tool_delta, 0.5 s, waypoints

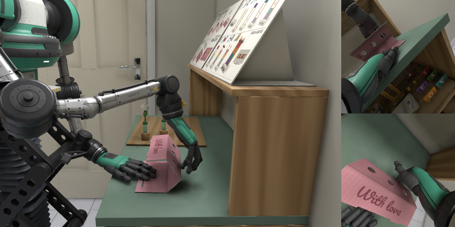R 13 313 685, -36 93 -6, 93 36 -2, 0, tips 64 96 80, 21 77 127, 2 95 122, -12 92 121, -32 89 110. L -131 430 719, 40 90 -17, -84 43 33, 29, tips 56 -104 74, 27 -144 97, 4 -154 102, -18 -148 93, -39 -123 85. Base. Camera 1136, 0 24 97, 100 -1 0

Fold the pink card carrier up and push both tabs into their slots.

R501470506503508500500t500500500i500487498m500501500l499502499 L498507510493499500486t500500500i501500498m500509510r500503505l499501501 B500500500
